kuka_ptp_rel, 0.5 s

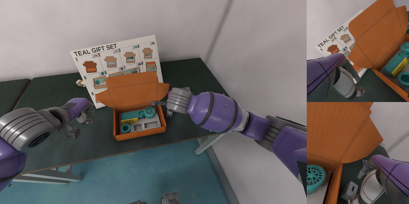R joints 56 42 -57 119 12 -92 80, 465 -165 65, 0 0 -100, 93 -37 0, 32, tips 15 14 124, 15 79 125, 7 44 74, -10 40 66. L joints 37 56 -30 135 27 -68 41, 437 180 143, 14 -4 -99, -96 26 -14, 6, tips 15 -32 124, 16 -63 125, 6 -43 74, -10 -40 66. Torso joints 434. Base. Head -11 53. Camera 157 -15 558, 58 -12 -80, -20 -98 0

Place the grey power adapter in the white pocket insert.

R: PTP_REL {A1 -1.06, A2 -0.32, A3 -0.47, A4 -1.67, A5 -1.29, A6 1.92, A7 0.30}
R: GRIP(32.3)
L: GRIP(5.9)
